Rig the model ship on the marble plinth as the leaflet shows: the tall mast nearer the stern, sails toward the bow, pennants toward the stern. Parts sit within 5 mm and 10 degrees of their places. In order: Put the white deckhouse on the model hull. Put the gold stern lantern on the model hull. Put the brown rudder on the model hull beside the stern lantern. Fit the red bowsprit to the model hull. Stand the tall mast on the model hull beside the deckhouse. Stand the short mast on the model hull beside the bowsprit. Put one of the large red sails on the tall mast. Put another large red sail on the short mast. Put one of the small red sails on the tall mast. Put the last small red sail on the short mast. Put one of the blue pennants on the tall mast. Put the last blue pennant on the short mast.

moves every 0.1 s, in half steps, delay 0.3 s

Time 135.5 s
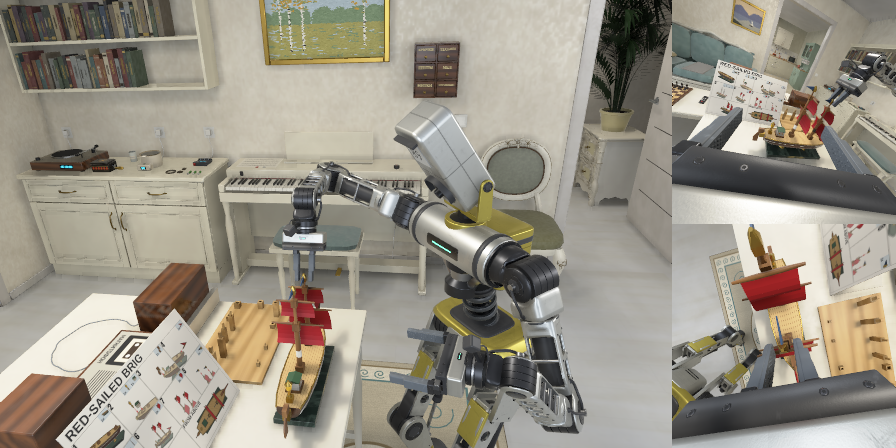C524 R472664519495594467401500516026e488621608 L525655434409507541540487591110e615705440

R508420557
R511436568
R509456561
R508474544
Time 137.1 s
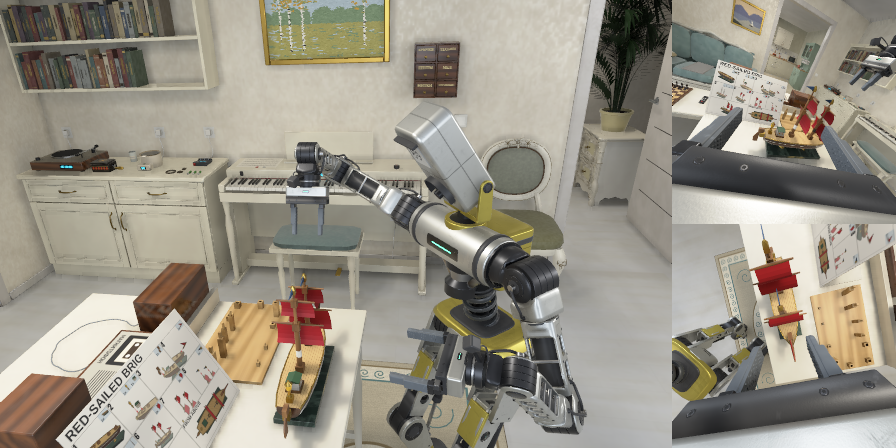C524 R475638536495594467401500516060e496619617 L525655434409507541540487591110e615705440

hold
hold
hold
hold
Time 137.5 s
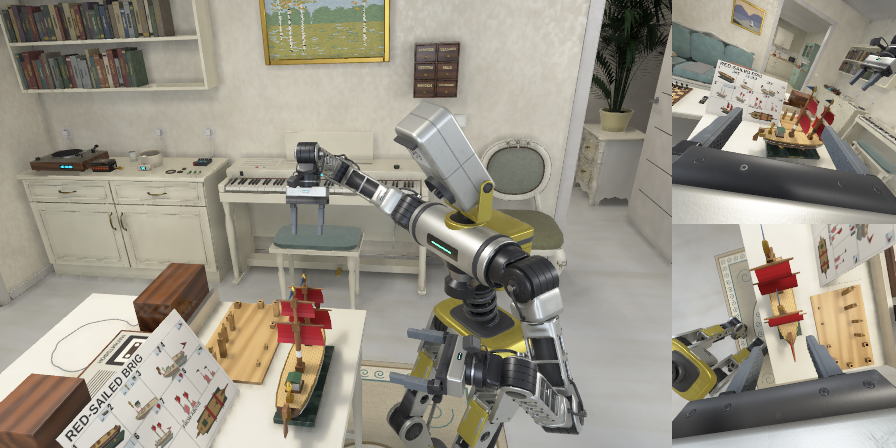C524 R475638536495594467401500516060e496619617 L525655434409507541540487591110e615705440

done
